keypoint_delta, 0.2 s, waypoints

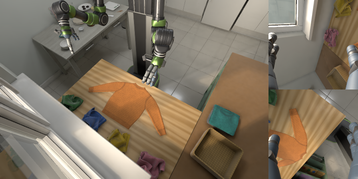R -473 650 795, 0 100 0, -4 0 100, 126, tips 0 -75 146, 12 74 147, -12 74 147. L 37 608 416, -40 52 -76, 24 86 45, 126, tips 0 75 145, 12 -74 147, -12 -74 147. Base. Camera 1833, -6 85 53, 100 7 0

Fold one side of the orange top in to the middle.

R500500499 L500500499 B526556485
